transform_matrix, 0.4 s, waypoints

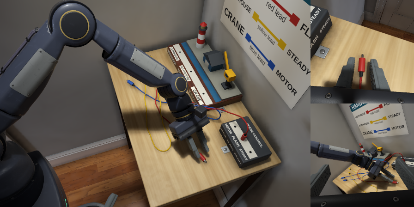R 366 -107 1135, 66 75 -7, 69 -64 -34, 110. L 592 81 835, 18 -68 -71, -97 -26 0, 25. Camera 363 -184 1545, 18 55 -81, 94 -34 -2
right matrix: 0.300 0.692 0.657 0.366 -0.174 -0.637 0.751 -0.107 0.938 -0.340 -0.071 1.135; gripper: 0.110
left matrix: 0.181 -0.967 0.181 0.592 -0.686 -0.256 -0.681 0.081 0.705 -0.001 -0.710 0.835; gripper: 0.025

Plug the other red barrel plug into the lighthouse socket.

right matrix: 0.299 0.692 0.657 0.366 -0.174 -0.637 0.751 -0.107 0.938 -0.339 -0.070 1.135
left matrix: 0.182 -0.966 0.184 0.593 -0.684 -0.259 -0.682 0.076 0.706 -0.001 -0.708 0.815
